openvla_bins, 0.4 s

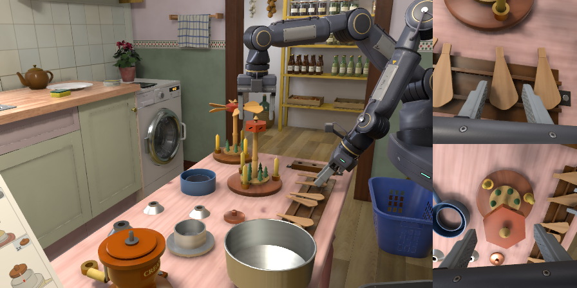R 120 -87 1083, 1 95 31, 99 3 -12, 78. L 320 107 1106, -52 72 46, 39 -28 88, 47. Base. Camera 482, -1 -95 -31

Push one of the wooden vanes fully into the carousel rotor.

129 136 131 128 128 128 181 128 134 130 128 128 128 110 128 128 128
